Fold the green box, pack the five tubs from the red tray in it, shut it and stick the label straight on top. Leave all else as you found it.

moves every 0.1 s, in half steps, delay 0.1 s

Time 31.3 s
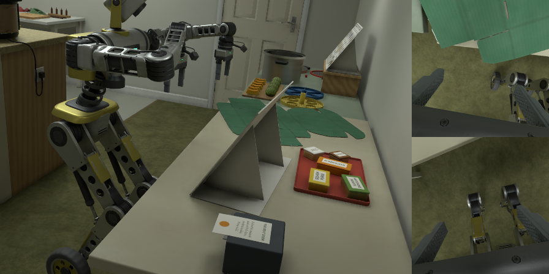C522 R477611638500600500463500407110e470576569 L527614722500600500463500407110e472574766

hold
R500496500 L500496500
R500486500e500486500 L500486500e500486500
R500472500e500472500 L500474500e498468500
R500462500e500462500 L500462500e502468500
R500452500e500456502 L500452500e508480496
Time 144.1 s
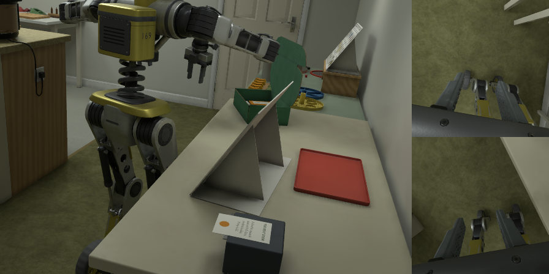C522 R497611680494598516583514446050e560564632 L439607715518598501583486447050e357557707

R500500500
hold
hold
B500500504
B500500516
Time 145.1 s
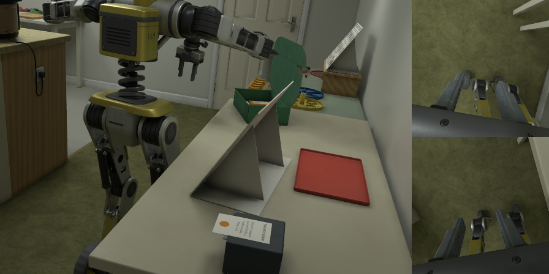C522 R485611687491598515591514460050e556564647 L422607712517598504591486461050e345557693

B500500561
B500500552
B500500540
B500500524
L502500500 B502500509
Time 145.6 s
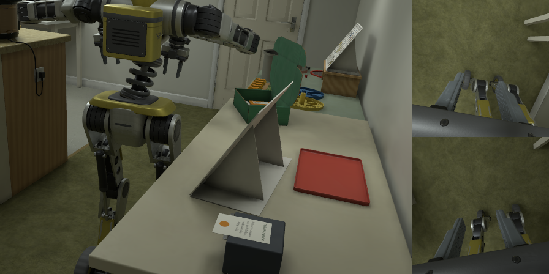C522 R469611693489599513597514480050e545564671 L402607705516598508597486481050e329557667

R502500500 B511500500
L502500502 B525500499
B539500500
B550500500
B556500500
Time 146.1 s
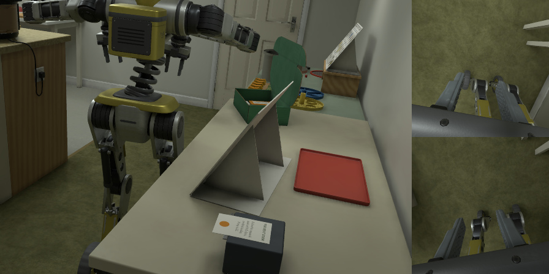C522 R471610705489598513597514480050e548564681 L405607717516598508597486481050e331557677

B556500500
B551500500
B542500500
B529500501
B513500501
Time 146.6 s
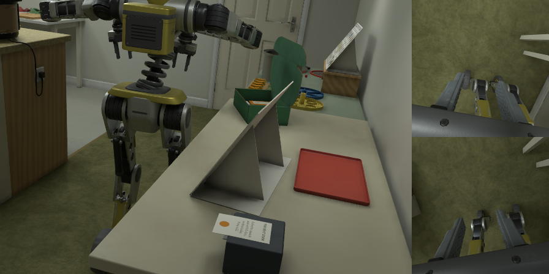C522 R477611734488599513597514480050e554564712 L411607746516598507597486481050e338557708

hold
hold
hold
hold
hold
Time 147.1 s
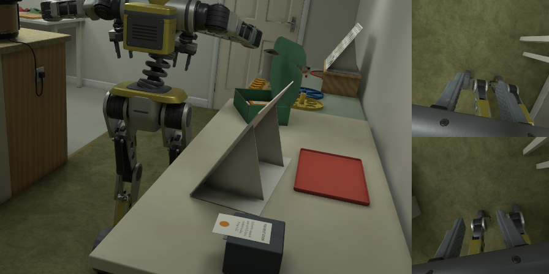C522 R477611734489598513597514480050e554564712 L410607746516598508597486481050e338557708

hold
B500500499
B500500495
B500500487
B500500479
L502500500 B500500471
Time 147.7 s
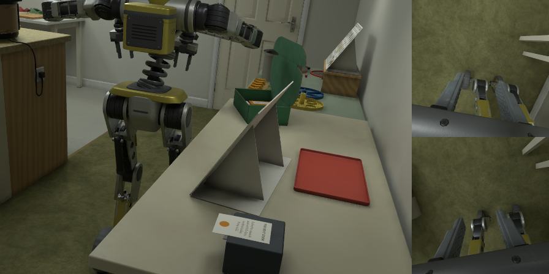C522 R479611733489598513596514477050e556564709 L413607747516598507597486478050e340557713

B501500463
R502500500 B501500456
B501500449
B500500443
L502500500 B500500438
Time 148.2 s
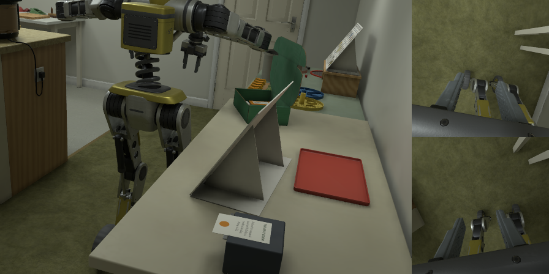C522 R493611729491598515591514462050e565564690 L429607753517598504592486462050e352557733

B501500433
B501500428
B501500425
R500500498 B501500423
B501500421
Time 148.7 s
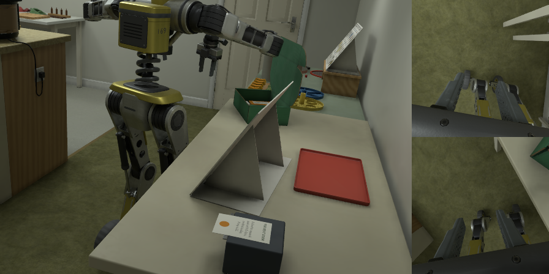C522 R512611716496598517578514438050e571564659 L458607757518598500578486439050e379557759

B501500419
B501500419
B501500420
B501500422
B501500424
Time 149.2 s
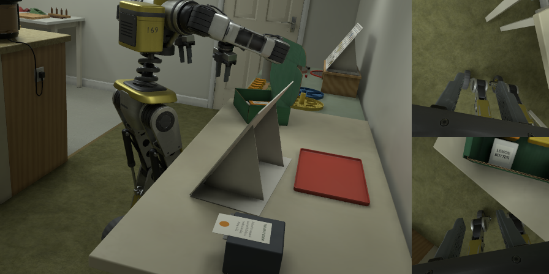C522 R527611698500598517557514419050e569564630 L486607752517598495558486420050e408557775

B501500426
B500500430
B500499435
B501499441
B501500446
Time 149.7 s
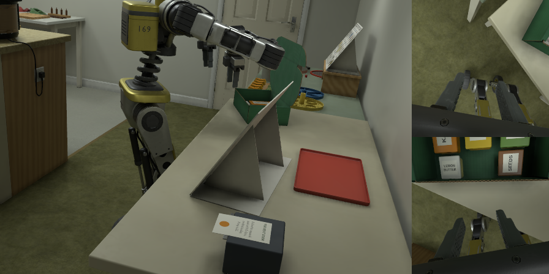C522 R537611677505598517533514407050e558564600 L513607740515598490534486407050e443557784

L500500502 B501501452
B500500459
B500500467
R500500500 B500500475
R500500502 B500500482
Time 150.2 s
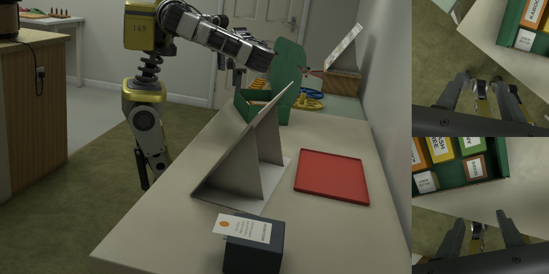C522 R540611662508598515515514402050e546564582 L528607729513598488516486402050e469557784

L498500502 B500500490
hold
R500500502
hold
hold
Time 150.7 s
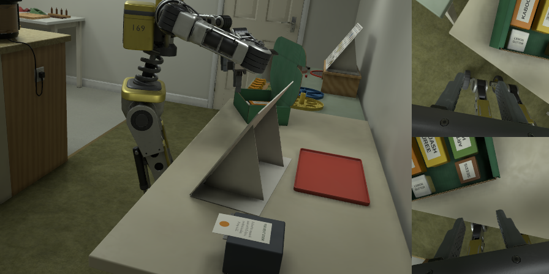C522 R540611660509598515513514402050e545564581 L529607727512598487513486402050e471557784

hold
R547494480507490486500 L541496518497510486500
R594490461513480473503 L584494538494518470500
R611486454516476469500 L598492543494520466500
R609486454516476467505 L596490543496520464508
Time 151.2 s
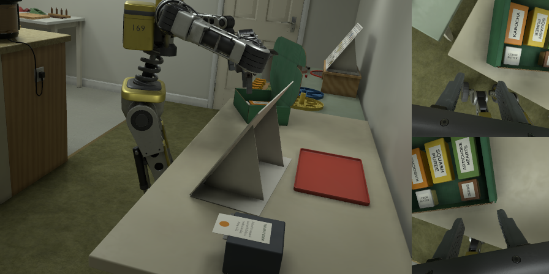C522 R556609654521594525527519406053e541562568 L544606734527594482500481402050e469556784

R609486454514478467500 L596490545498520462500
R609486454512480465507e465486444 L596490545498520462507
R609484454510480462500e468486454 L598490543500520462500
R609484454508480462505 L598488543502518462505
R607484454508482462500 L596488545502516462500
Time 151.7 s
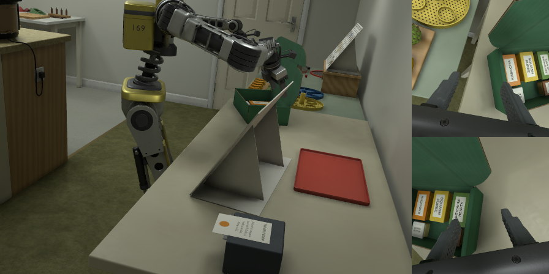C522 R587604641544580542552515416070e531559553 L570603746554580474475485404070e472559783

R607484454508482462500 L596488545502516460500
R607484454506482462500 L596488545504516460500
R598484461504486462500 L590488537504512462500
R556490501503492476500 L560492497503506476500
R512496541 L526496459
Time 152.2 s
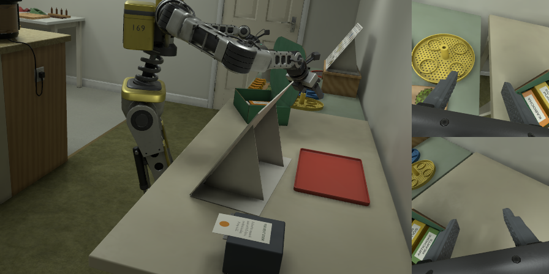C522 R612601632560561552565501424070e529560551 L592601756572561468461498408070e479567780

R496498538e517502519 L506498464
L501500488500500498500
R498500504 L500500496
hold
R496500502 L498500498
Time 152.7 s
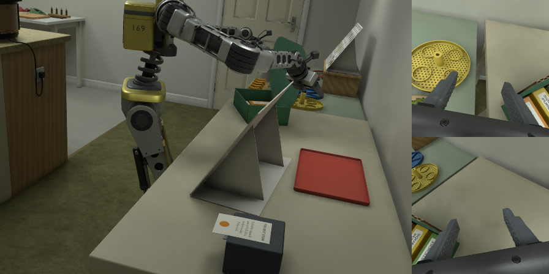C522 R612600638560560553566501425070e532561554 L594600750574560468461499408070e482569778

R480500509 L483500485e488488507
R461500518500498498500 L467500472498504500500
R451500523504490496500 L458500466498510496500
R446500535508482494500 L458500454494518494500
R454502544510474495500 L471500446490526491500
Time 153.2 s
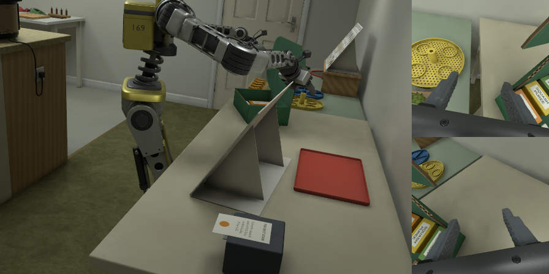C522 R602600641558557558571501429069e528562551 L585600744573557462455499411069e475566781

R470506540510468493500 L484504455493530490500
R484502535510468493500 L496502464493532490500
R490500530510470495500 L500500466491532489500
R494498530510470495500e507514512 L502500468490530491500
R497498528510470495500e503540518 L504500470490530491500
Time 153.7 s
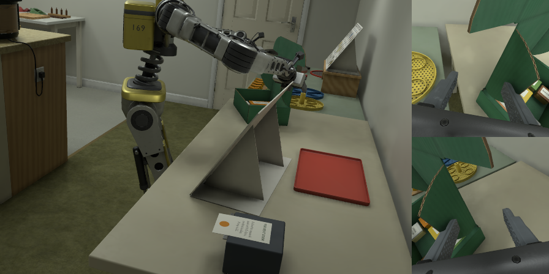C522 R597600650541548578588502452069e529561552 L583600734563547439431498428069e477572778

R498498530512468495500e503552526 L506498470490532491500
R498498532514466495500e506554534 L508498468488534491500
R498500534516468495500 L510498468486534491500
R498500534516468497500 L510498468484532491500
R498500534516468497500 L510498466484532491500
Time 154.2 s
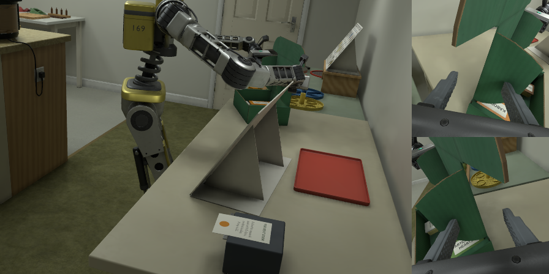C522 R596600658516535592598502482069e531575562 L585600726544535417412498453070e489581770

R498500534516468499500 L510498466484532493500
R500500534516468499500 L512500467486532495500
R500500536514466499471 L512500467486532495470
R485502527510474495500 L495500472491524489500
R463504510507490484500 L469502480499512482500e480510509
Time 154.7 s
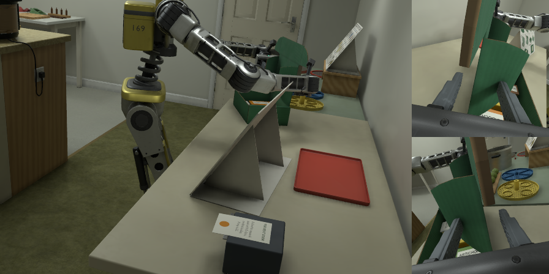C522 R596600666490522597599500510043e537579578 L587600719521522405402499478041e504582759

R454508498503498476500 L457506488503502476500
R462508496504500470500e470516460 L462506492504500470500
R472510497504500466500 L472508495504500466500
R474512497504500466500 L474512495506500464500
R474516497506500466500 L474514495506500466500
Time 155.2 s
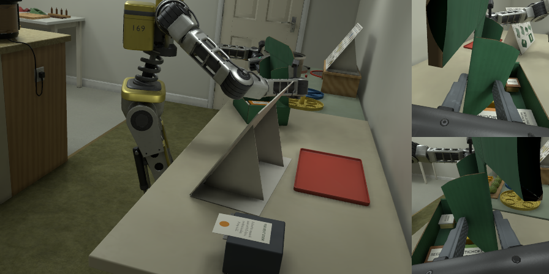C522 R586602665494519598595471512041e530585570 L577602716525519405406529481040e492587763

R474518497506500466500 L476516495504500466500
R476520497504500466500 L476518495504500466500
R476520497504500466500 L478520497506500466500
R478522499506500466500 L480522497506500466500e472514499
R478524499506500466500 L482522497504500466500e472514497
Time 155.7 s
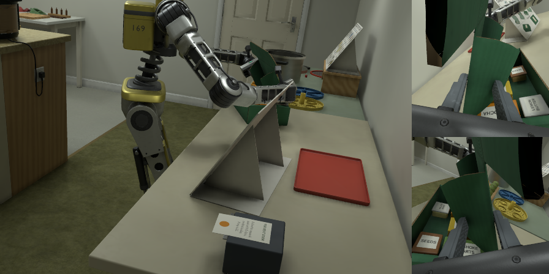C522 R579607664500514599580441509041e521592567 L571607715530515406421559484040e482592763

R480526499504500466500 L482524497504500466500
R482526499504500468500e476520501 L484524497504500466500
R484528499504500468500e478520505 L486526497506500466500
R486528499506498466500e475524511 L488526497506500466503
R488524499497492474500 L492520498509506476500
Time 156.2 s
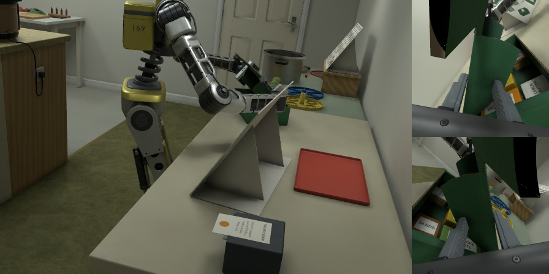C522 R575614663504509600556418505041e514598568 L566614715534509406444582488041e477597760

R494514498485484487503 L496510500517516491503
R496506496478476495500 L496504502522522499500
R498504496476474497504 L496504506524524503504
R496506494474476495500 L496504508526524503500
R496508492474478495505 L496504508526522501506
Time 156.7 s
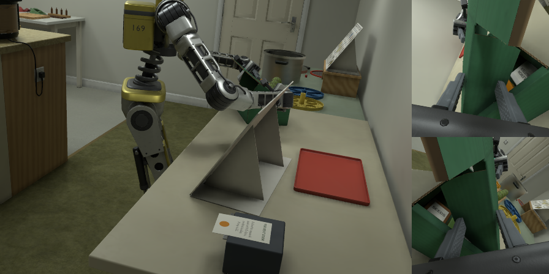C522 R574616662487525596547416528049e520593568 L565616715517525405447584512049e483594762

R496508492474478495500 L496506508526522501500
R497514486472478495506 L493512512528522501506
R497516482470478492500 L493512516530520502500
R497520476466478492509e532464506 L491518524532520502509
R500526470467480488500e526464499 L490524530534518498500
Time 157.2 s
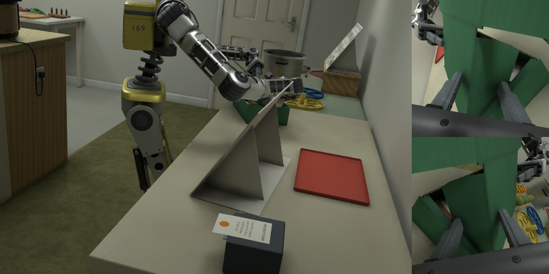C522 R572615662470547583530422555064e532584573 L564615715497547412455578543064e494587762

R500540462467482482510 L488540531536516492510
R502550462467484476500 L490548530537516488500
R499558472469486474510 L499528512529516483506
R504566470473490473500 L499528510527512479500
R506578468477494471512 L504532508521508475506
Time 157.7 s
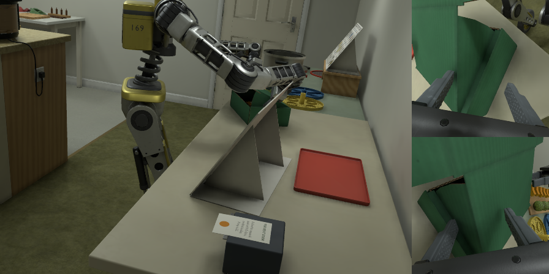C522 R571616659471566569508429570073e535579572 L561622721493569428470568567080e494584764

R512590465478498467500 L506536506517504473500
R508506498502500504500 L506498496495498510500
R512498501 L508484492
L510490495496500508500
R498504504500500498492
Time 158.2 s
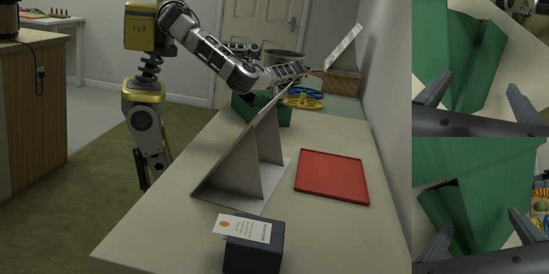C522 R572616659474568568502430571085e535579570 L563625721495572431473566570086e493584765

R498504506 L498498498
hold
R500504506502500502509
R503502490
R505508472500500504500 L498500496500498502500
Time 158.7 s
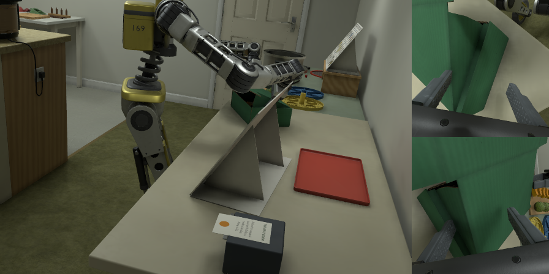C522 R572615659474569567501430572085e535578571 L562624721495572431474566570086e493584765

R508518464495498514500 L493494486499496512500
R506528466489494523500 L487486475497492520500
R506536470487492527500 L485484471497490524500
R504546470485492523500 L485488475499492520500
R499556474488494499500e502502506 L493506484504496498500
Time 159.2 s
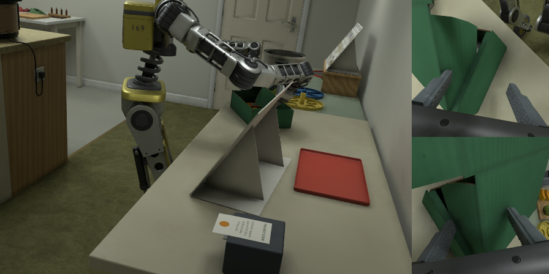C522 R574616653458567562508435576081e539576577 L558620716489569429459562567086e493584765

R497568478491498478500e483510475 L496526492511502479500
R501580480494500468500e474520465 L500534496514504471500
R505590480496500466500 L506536496514502471500
R510506499500500508500 L508494498495500514500
L508480496
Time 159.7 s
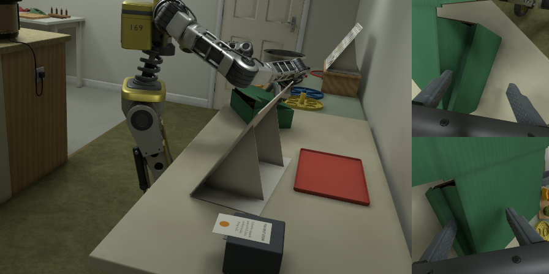C522 R572616652472574561495435576080e536575570 L556626716503576435470563572086e486585768

R506510504503500510494
R494508500502500498500
hold
hold
R500506502502500498507 L502498500
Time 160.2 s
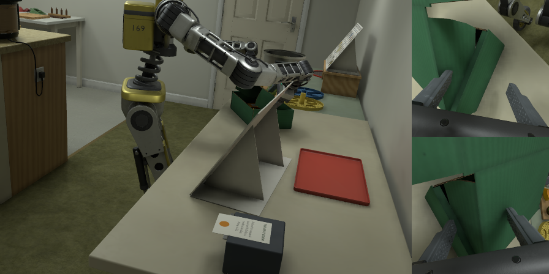C522 R574616651464571560501436577079e538575573 L558623716495573432464562570086e490585766

R502504494 L499492512
R503508484500500500500 L497484522
R505508482498498502500 L503468518502498502500
R507502484498496502500 L508456506502498504500
R507502486496496500500 L511460489502500504500
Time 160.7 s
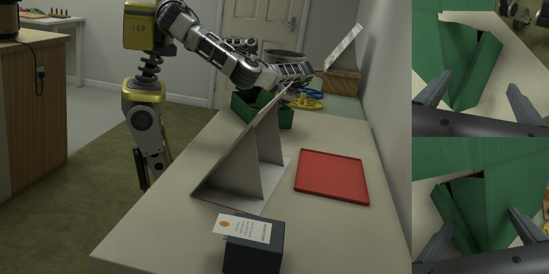C522 R575617648463572559500436577086e537575572 L558616719495573432462561569086e490582768

R505502488496496500500 L513472473502500504500
R505504488496496502500 L512490457
R505504488496496502500 L510502452
L506504468
hold
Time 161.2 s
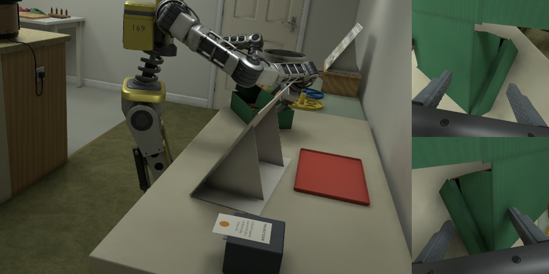C522 R576617645461573556498439579086e539574574 L561613710493574433461560570086e495582765

hold
hold
R498504498498500508500 L494512500498500508500
R496508496493500516500 L486524497497500516500
R496510494493500518500 L482528495495500518500
R496510494493500514500 L482526495495500514500
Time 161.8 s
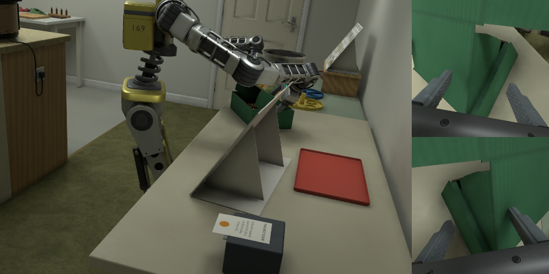C522 R576618645455572553503441581086e540574577 L559616709488572432457558569086e496584763

R494516496496500498500e498498496 L488526497502500498500
R496524498501498480500e485502473 L494526498507500482500
R496528496505498474500 L496526500509500474500
R498528496505500472500 L498526502509500472500
R500528496505500472500 L502524502507500472500
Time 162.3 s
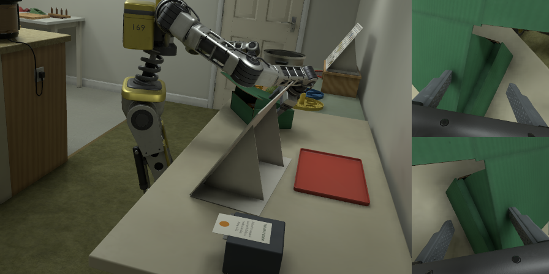C522 R575623644463575554496440580087e536575571 L557623709495576435463559571086e489586765

R502526498505500472500 L502524502507500472500
R502526498505500472500 L502526500507500472500
R502526498505498474500 L504524500507500474500
R502518498503498484500 L502514500505500484500
hold
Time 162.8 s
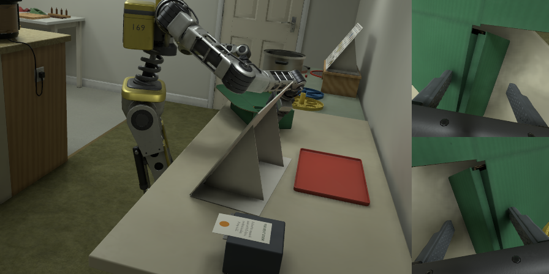C522 R575630644482579559481438576086e531578565 L557630709514579440478561576086e482587767

hold
R500502500
R500498500498500502500 L500496502498500502500
R500476496495500514500 L500474504495500514500
R502450494493500528500 L500450506495500528500
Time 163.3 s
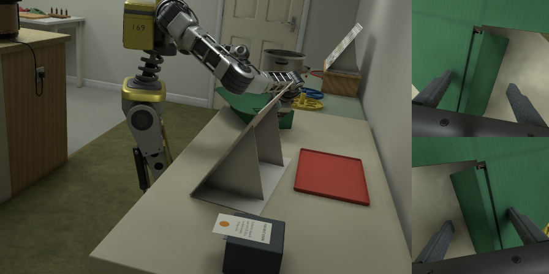C522 R575628643479579558483439577086e532577565 L557627709512578439476562575086e483586768

R502436494492500532500 L498436506492500532500
R498430494492500530500e529464518 L494430506492500530500
R487420489495500520500 L484422503495500522500
R477412487497500510500 L472414499497500512500e505468518
R469408486 L466410496e497464524
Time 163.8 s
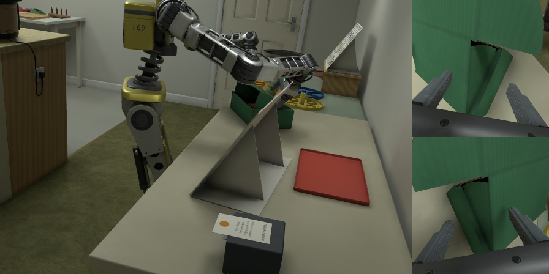C522 R573607641462576553496441581086e537569566 L554607710495576435462559571086e490580769

R469408486500500502500 L464410498
R469412486 L464412498
R471418486 L466418496
R480450491 L480450497
R492484498 L494484500
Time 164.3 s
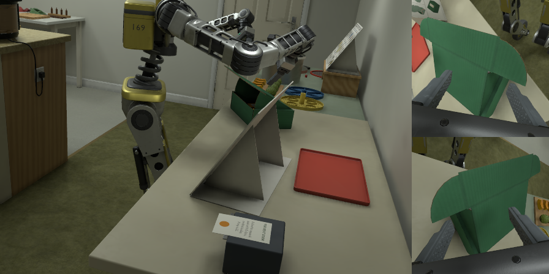C522 R565586637462576553497441581086e535561559 L545585709495576435462559572086e488572774

hold
hold
R486520497500500498500 L488522493500500498500
R472542493502500496500 L475544489500500496500
R468550490502498494500e470514468 L469550488500502494500
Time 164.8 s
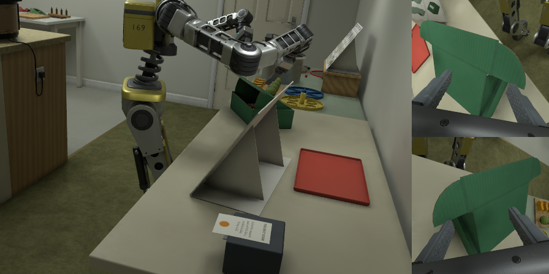C522 R562590636463576554496441580086e532563557 L542590708495576435463559572086e485573775

R470550490502498492500 L472550491502500492500
R474554493502500492500 L476552493502500492500
R476556495502500492500 L476554495502500492500
R480556495503500488500 L478556495503500488500
R482556495503500484500 L482556495505500482500
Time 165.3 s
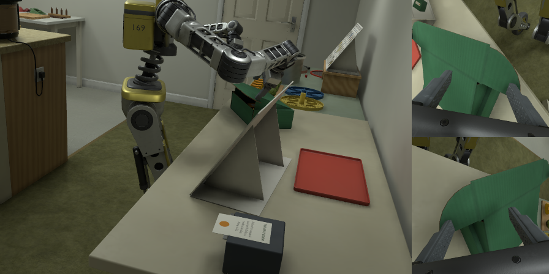C522 R555605634469577556490439579086e524568550 L535605706502577437468561573086e473575777

R482556495505500476500 L484556497507500476500
R484554495507500472500 L486556497507500474500
R490550497505500480500 L490550497505500480500
R496548502 L496546496
R497546510500502498500 L503544490500500498500
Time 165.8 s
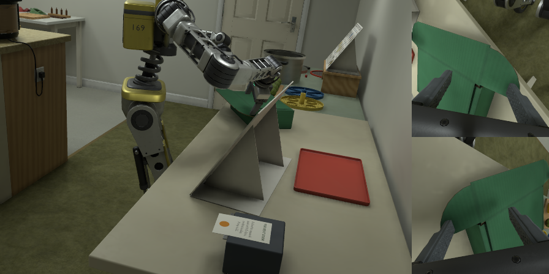C522 R552619634483579559479439576086e516571545 L532619705516579441479561576086e464575778

R497542516 L505542484
R495536524500500500500e509514515 L505536476
R492532530 L508532468
R490524536 L510526462
R488518537498500500500 L508518462502500500500
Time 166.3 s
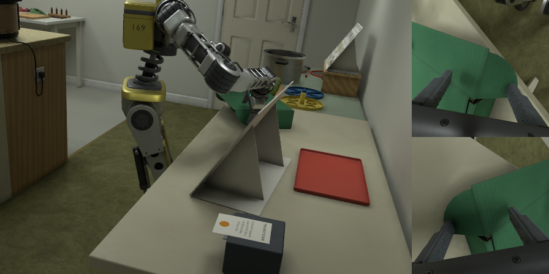C522 R550629641484579559479439576086e518576549 L534629698516579441479561576086e467584773

R489508527490496495500 L503506472510502501500
R493498514484494493500 L499498484518506501500
R498494506488496493500 L498496494514504501500
L500498498
hold
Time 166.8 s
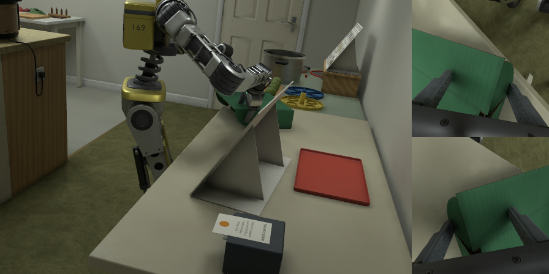C522 R548629645486585551474447581086e522577553 L535629694514585449481553582086e473588769

hold
R498506504506500496500 L500504500496500492500
R498510506513500491500 L500510502493500486500
R500512504513500485500 L502512502497502480500
R502514504509498480500 L504510502501502478500
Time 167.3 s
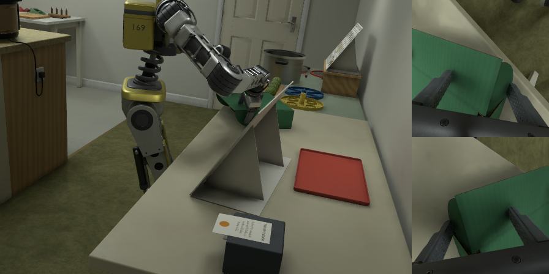C522 R548630645490582557471443577086e520577552 L535631694520582446485557581087e470587770

R502510502 L502508500503500486500
R500508500500500496500 L502506500500500496500
R500510502506500500500 L502508498492502498500
R500514504514498505500 L502510496486502497500
R500514506518496505500 L502510496482502497500
